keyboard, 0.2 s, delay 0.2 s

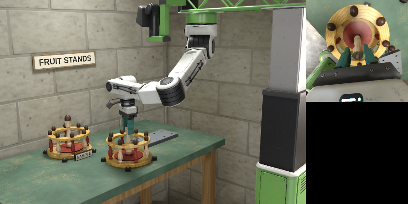R -124 473 1562, 0 100 0, -49 0 87, 41. Base. Camera 625, 0 21 98, 100 1 0

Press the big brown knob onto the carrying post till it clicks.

> r29 w3
